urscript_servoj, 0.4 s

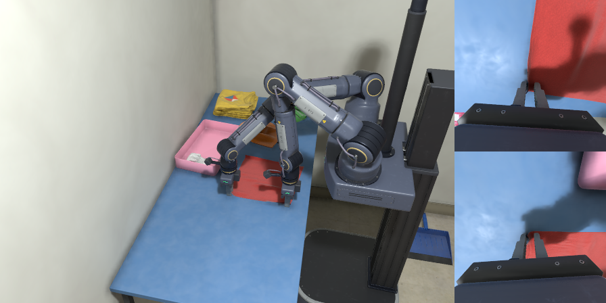R joints -31 97 0 38 -23 59 43, 542 147 13, 1 -4 -100, 4 -100 4, 16. L joints -21 68 -23 129 -20 -13 33, 299 153 13, 1 -4 -100, 4 -100 4, 16. Torso joints 592. Base. Camera 178 1335 1159, 24 -76 -60, -96 -27 -3
servoj([-0.5352, 1.6904, 0.0064, 0.6608, -0.4087, 1.0296, 0.7490]) # right
rq_move(218) # right
servoj([-0.3671, 1.1799, -0.4101, 2.2524, -0.3486, -0.2184, 0.5723]) # left
rq_move(218) # left
set_torso([0.592])
set_base([0.000, 0.000, 0.0000])

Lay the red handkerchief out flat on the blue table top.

servoj([-0.5340, 1.6899, -0.0007, 0.6690, -0.4127, 1.0280, 0.7524]) # right
rq_move(232) # right
servoj([-0.3536, 1.1817, -0.3949, 2.2458, -0.3534, -0.2176, 0.5721]) # left
rq_move(232) # left
